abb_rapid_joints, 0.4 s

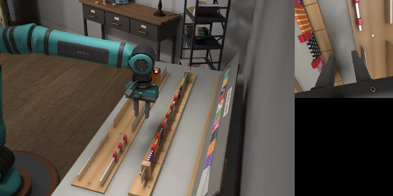R joints -30 6 92 0 82 -79, 630 333 126, 0 0 -100, -95 -33 0, 30. Camera 1203 -444 799, -49 69 -53, 81 59 2
MoveAbsJ [-30.2,5.9,91.6,0.2,82.2,-78.8], vmax, fine, tool0;
g_MoveTo 30.0;

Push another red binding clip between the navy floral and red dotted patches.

MoveAbsJ [-20.6,0.8,98.4,-0.1,80.7,-88.4], vmax, fine, tool0;
